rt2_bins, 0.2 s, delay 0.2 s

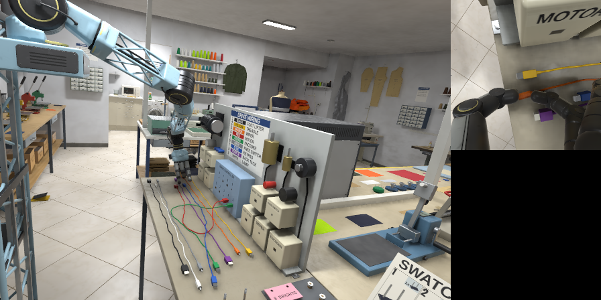R 667 436 13, 22 -11 -97, -22 -97 6, 21, tips 0 -25 158, 30 124 157, 0 19 160, -30 124 157. Base. Camera 230 -982 565, 43 87 -24, 90 -41 11

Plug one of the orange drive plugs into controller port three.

0 128 128 131 126 129 128 246 128 130 126 128 123 133 128 124 127 128 122 133 128 128 128
